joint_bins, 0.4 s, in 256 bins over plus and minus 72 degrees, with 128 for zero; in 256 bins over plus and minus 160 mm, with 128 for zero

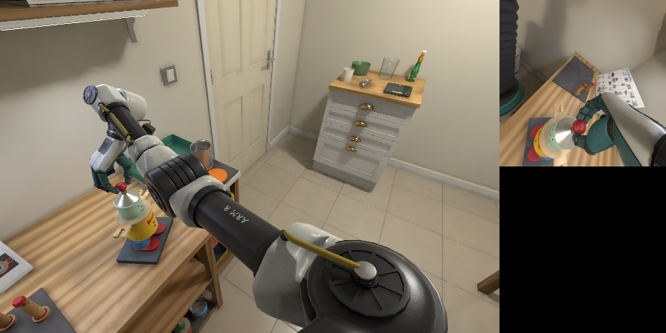R joints 74 6 37 42 -111 -84, 622 -192 1063, 0 0 -100, -5 100 0, 22, tips 15 27 124, 24 65 126, 7 65 126, -10 40 64, -21 40 57. Torso joints 397. Base. Head -51 39. Camera 53 -70 1510, 48 -60 -64, -78 -63 1

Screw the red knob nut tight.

107 130 170 130 132 168 20 127 127 128 128 128 128 128 128 128 128 128 126 128 128 127 128 128 128 128 128 128
